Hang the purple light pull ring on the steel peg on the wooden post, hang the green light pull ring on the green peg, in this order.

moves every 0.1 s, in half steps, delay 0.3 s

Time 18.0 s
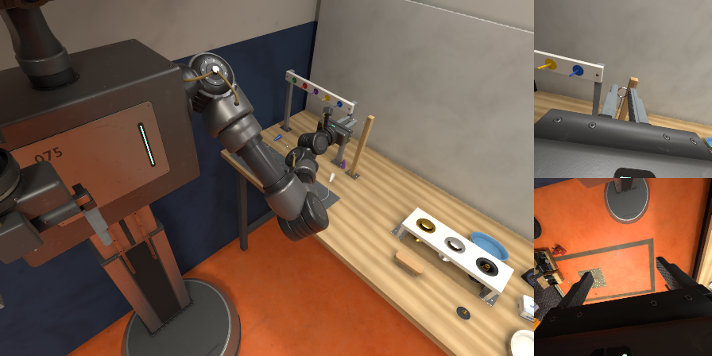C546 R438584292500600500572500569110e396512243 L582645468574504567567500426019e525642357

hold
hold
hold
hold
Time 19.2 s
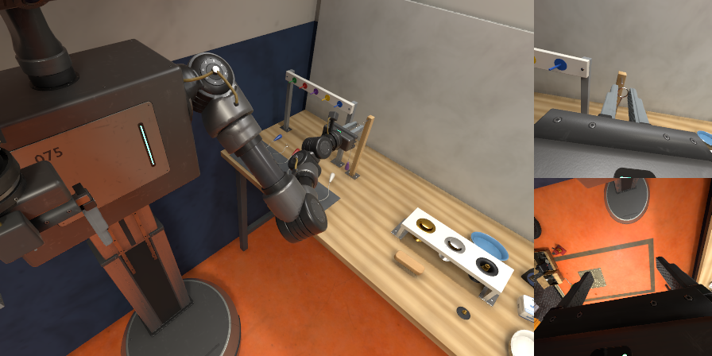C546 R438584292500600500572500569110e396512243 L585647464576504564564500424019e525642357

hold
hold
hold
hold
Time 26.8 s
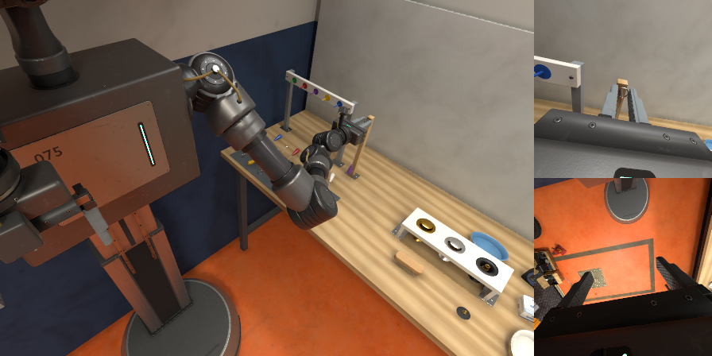C546 R438584292500600500572500569110e396512243 L595647473576504564564500424019e532640365

hold
hold
hold
hold
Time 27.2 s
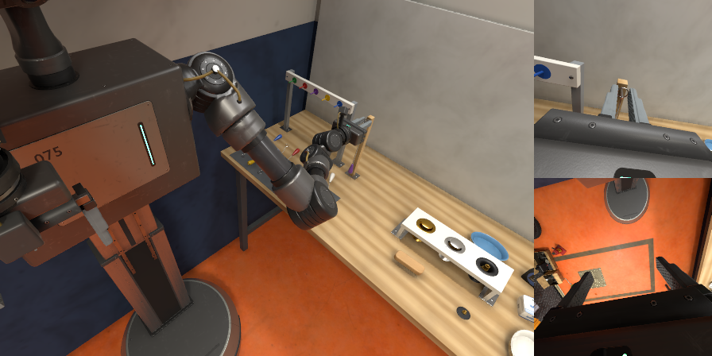C546 R438584292500600500572500569110e396512243 L595647473576504564564500424027e532640365

L498498499
L493498496
L487500489
L474500480
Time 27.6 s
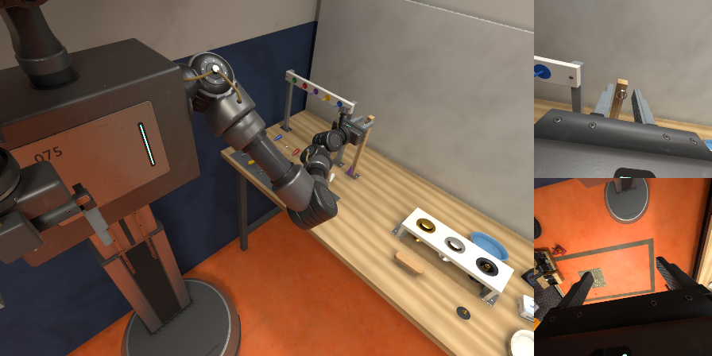C546 R438584292500600500572500569110e396512243 L595647473576504564564500424033e531640365

L464500470
L458500465
L461500466
L471500476
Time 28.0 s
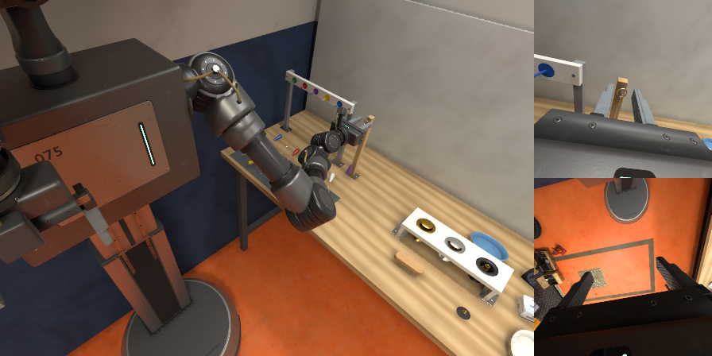C546 R438584292500600500572500569110e396512243 L591647470576504564564500424033e529641362

L482500486
L492500494
hold
hold
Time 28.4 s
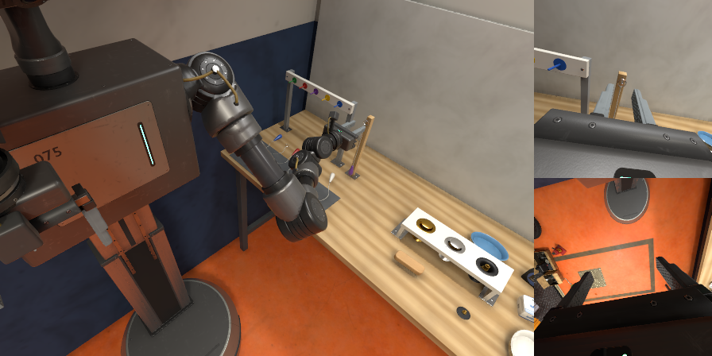C546 R438584292500600500572500569110e396512243 L585647464576504564564500424033e524642356

hold
hold
hold
hold
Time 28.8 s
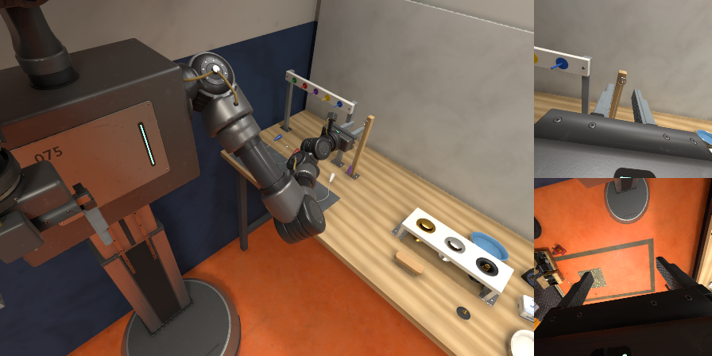C546 R438584292500600500572500569110e396512243 L584647464576504564564500424033e523642356

hold
hold
hold
hold
